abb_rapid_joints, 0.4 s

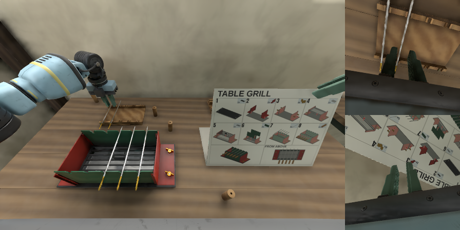R joints 138 78 -74 123 94 -97 4, 441 -376 313, 47 1 -88, -58 76 -30, 16. L joints 114 35 -84 62 -94 92 27, 643 313 91, 0 0 -100, 2 -100 0, 22. Torso joints 395. Base. Head 0 47. Camera 199 0 479, 69 0 -73, 0 -100 0
T_ROB_R: MoveAbsJ [137.6,78.1,-73.9,122.8,93.6,-97.4,4.4], vmax, fine, tool0;
T_ROB_R: g_MoveTo 15.8;
T_ROB_L: MoveAbsJ [114.2,35.4,-84.4,61.5,-94.1,91.9,27.2], vmax, fine, tool0;
T_ROB_L: g_MoveTo 21.5;
Set_torso [395.0];
Set_base [0.0,0.0,0.0];
Set_head [0.0,46.6];

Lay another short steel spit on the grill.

T_ROB_L: MoveAbsJ [112.9,35.3,-84.6,61.5,-94.8,90.3,27.3], vmax, fine, tool0;
Set_base [0.1,-0.1,0.0];
Set_head [-0.1,46.5];
